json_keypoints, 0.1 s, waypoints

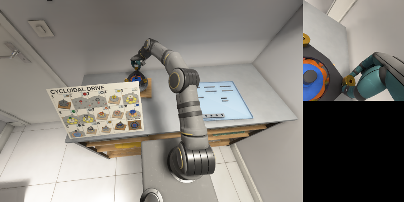R 646 187 139, 1 2 -100, 58 82 2, 10, tips 12 24 104, 13 55 105, 5 38 53. Base. Head -6 57. Camera 10 152 690, 55 -6 -83, -10 -99 0
{"arm": {"points": [644.9, 185.5, 259.0, 637.6, 174.9, 138.7, 655.1, 199.7, 139.3], "thumb": [12.3, 23.7, 104.0], "index": [12.6, 55.4, 105.1], "middle": [5.4, 37.7, 52.5]}, "base": [0.0, 0.0, 0.000], "head": [-0.103, 0.987]}

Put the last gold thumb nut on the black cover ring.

{"arm": {"points": [644.9, 185.4, 251.0, 640.6, 179.1, 130.8, 652.1, 195.5, 131.2], "thumb": [13.8, 39.2, 99.2], "index": [15.1, 39.4, 100.2]}, "base": [0.0, 0.8, 0.000], "head": [-0.107, 0.987]}
